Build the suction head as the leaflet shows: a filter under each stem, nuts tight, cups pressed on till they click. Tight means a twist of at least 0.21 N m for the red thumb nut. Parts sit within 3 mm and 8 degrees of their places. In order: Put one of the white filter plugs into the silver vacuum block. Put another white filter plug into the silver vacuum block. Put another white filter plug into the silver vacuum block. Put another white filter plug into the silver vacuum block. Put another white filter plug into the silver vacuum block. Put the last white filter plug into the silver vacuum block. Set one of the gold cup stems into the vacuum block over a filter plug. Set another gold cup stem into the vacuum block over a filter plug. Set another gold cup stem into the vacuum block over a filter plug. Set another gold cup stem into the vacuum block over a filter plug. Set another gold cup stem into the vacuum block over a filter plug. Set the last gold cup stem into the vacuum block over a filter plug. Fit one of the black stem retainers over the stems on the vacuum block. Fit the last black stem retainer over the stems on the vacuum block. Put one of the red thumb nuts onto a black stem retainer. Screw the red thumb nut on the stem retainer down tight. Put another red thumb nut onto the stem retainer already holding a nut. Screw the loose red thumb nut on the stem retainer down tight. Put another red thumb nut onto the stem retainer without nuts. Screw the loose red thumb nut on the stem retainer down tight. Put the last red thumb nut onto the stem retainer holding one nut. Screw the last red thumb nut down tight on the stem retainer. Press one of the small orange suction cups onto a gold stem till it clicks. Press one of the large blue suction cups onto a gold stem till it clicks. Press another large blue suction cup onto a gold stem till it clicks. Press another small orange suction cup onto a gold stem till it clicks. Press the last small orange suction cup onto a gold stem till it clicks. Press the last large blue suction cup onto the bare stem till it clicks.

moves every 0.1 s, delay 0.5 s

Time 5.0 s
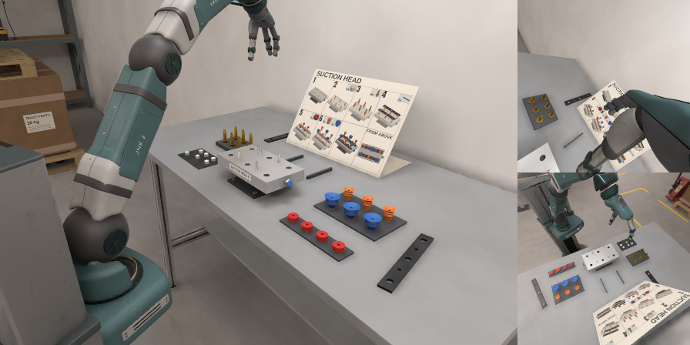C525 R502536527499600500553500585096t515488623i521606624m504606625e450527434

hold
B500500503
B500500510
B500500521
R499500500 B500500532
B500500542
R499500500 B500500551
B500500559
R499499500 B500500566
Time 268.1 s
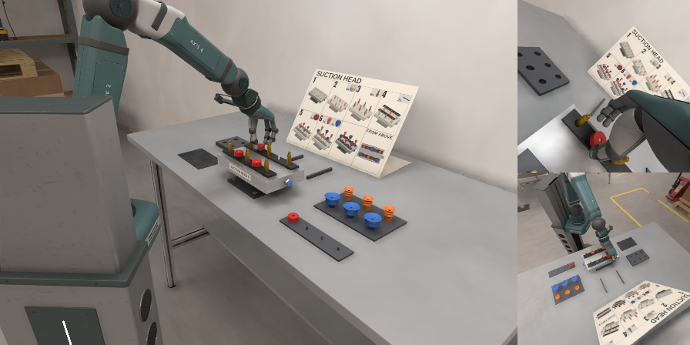C525 R502602521500600500572500569042t512512625i524570626m506570625e429503447

R506500484500503500500t493505499
R499501482500502500500t492500500
R492501485t494497501
R487501490t495493502
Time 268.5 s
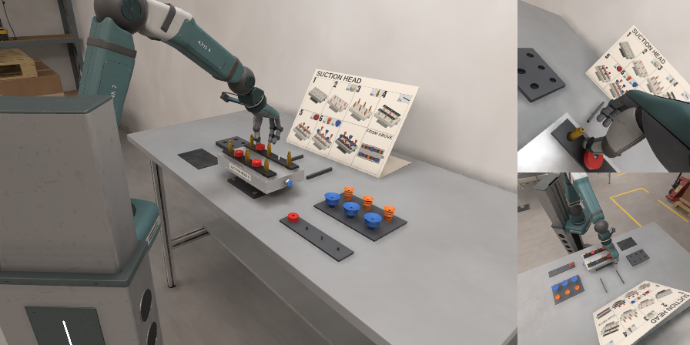C525 R508602523500600500574500567031t524524624i524570626m506570625e433504449

R485501498500498500500t498491502
R484501505500497500500t501489502
R487501511500496500500t505490502
R490501515500496500500t510493502
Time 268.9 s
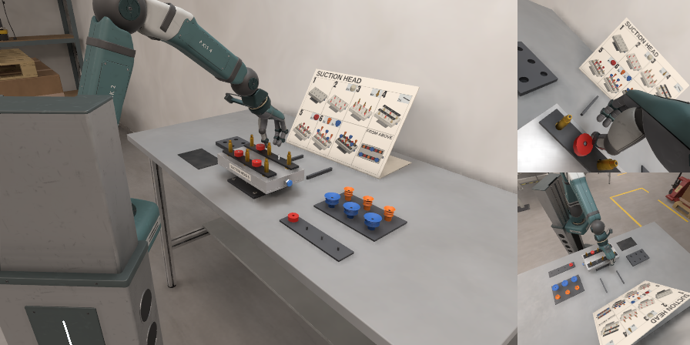C525 R509601517500600500576500565021t515533622i524570626m506570625e431503447

R498501517t513500501
R506500516t512506500
R514500511t508510499
R518500506500502500500t502512499
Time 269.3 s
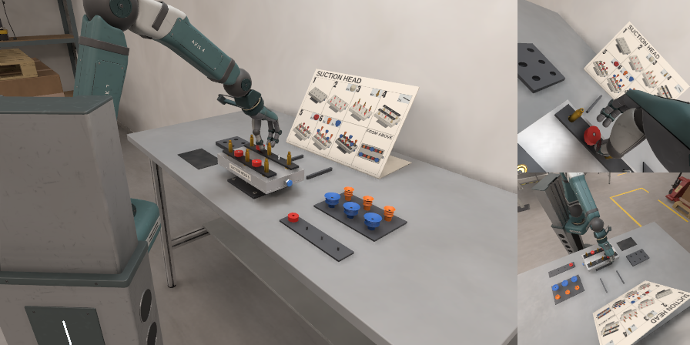C525 R503602517500600500574500567035t505520624i524570626m506570625e429502445

R517500497500503500500t498512498
R514500490500503500500t496509499
R506500485500503499500t494504499
R498501483t492500500
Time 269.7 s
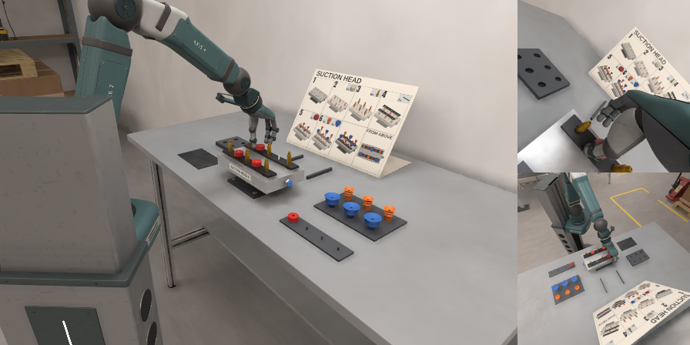C525 R504602523500600500572500569040t522515625i524570626m506570625e431504449

R491501485500501500500t492496501
R488501489t493492502
R491501494t496489503
R495501498t500487503
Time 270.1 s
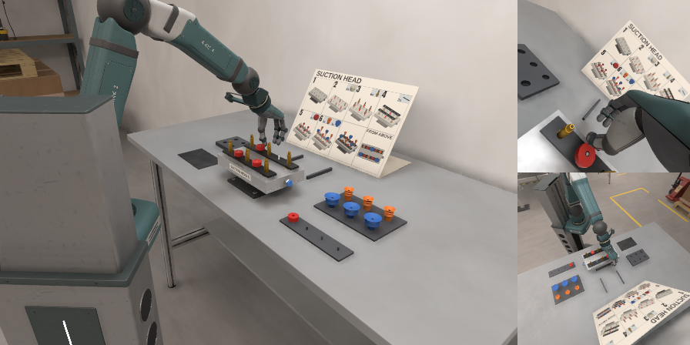C525 R510602520500600500575500566024t522531623i524570626m506570625e433504449

Rt502488502
Rt504490501
R499500501
R494500504500498500500t504498500
